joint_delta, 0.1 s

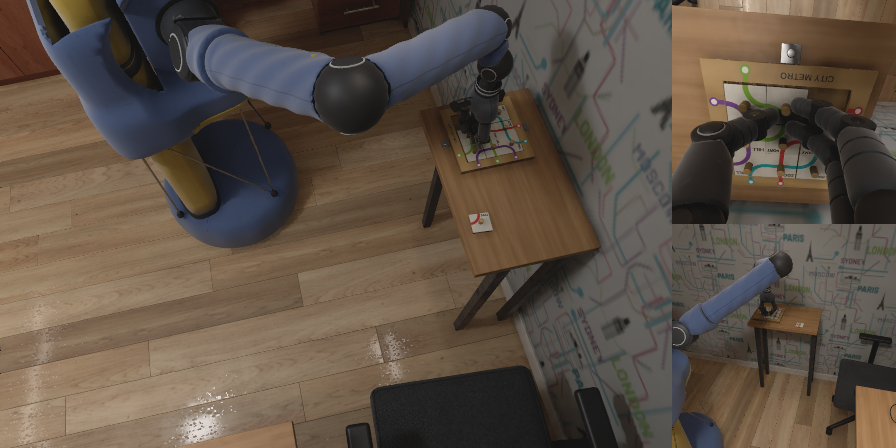R joints -24 123 10 108 -65 22 48, 630 -619 819, 1 -1 -100, 25 97 0, 9, tips 0 -17 177, 15 17 179, -15 12 177. Torso joints 455. Base. Camera 5 -1180 1994, 14 38 -91, 89 -45 -5

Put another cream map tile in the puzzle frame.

R500500500501500500501508t500497500i500504500m500506501 B500500500
